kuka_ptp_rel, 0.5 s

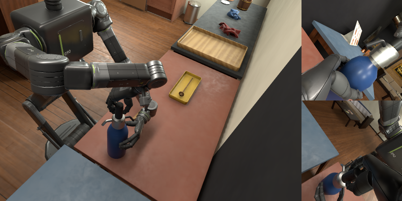R joints 111 20 -112 75 130 -115 -151, 428 -153 308, 0 0 -100, -92 -39 0, 23, tips 14 28 123, 21 67 125, 4 65 124, -13 62 121, -28 64 109. L joints 36 2 -41 59 111 -60 -5, 431 -149 139, -64 -76 -9, -77 64 0, 84, tips 15 1 124, 21 -99 125, 4 -99 126, -13 -99 121, -28 -95 107. Torso joints 353. Base. Camera 691 -581 918, -22 65 -72, 87 47 15

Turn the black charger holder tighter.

R: PTP_REL {A1 0.92, A2 11.56, A3 -1.70, A4 3.48, A5 14.38, A6 20.06, A7 40.36}
R: GRIP(7.4)
R: SET_thumb({thumb_x 1.1, thumb_y 1.2, thumb_z -0.4})
R: SET_index({index_x 0.0, index_y -1.0, index_z -0.1})
R: SET_middle({middle_x 0.0, middle_y -1.2, middle_z -0.2})
R: SET_ring({ring_x 0.0, ring_y -0.9, ring_z 0.0})
R: SET_little({little_x -0.1, little_y -1.8, little_z 0.0})
L: PTP_REL {A1 -0.05, A2 -0.01, A3 0.01, A4 -0.06, A5 0.01, A6 -0.02, A7 -0.10}
L: GRIP(69.2)
